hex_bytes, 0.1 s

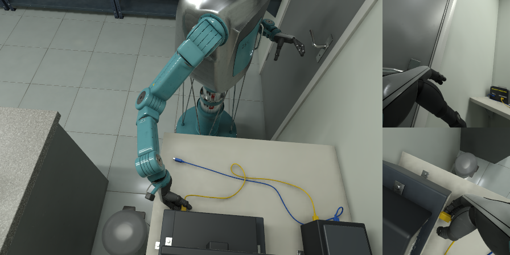R 4 881 180, 83 37 -42, -40 92 2, 34, tips 15 30 124, 21 76 125, 4 81 126. L 493 858 892, -3 30 -95, -84 51 19, 96, tips 15 12 123, 21 -106 124, 4 -106 125. Base. Camera 936, 2 87 49, 100 -3 0

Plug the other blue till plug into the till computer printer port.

7EB7FE7FB800800800A7E800800800800800800800800800800800800800800800000800800800800800800800800800800800800
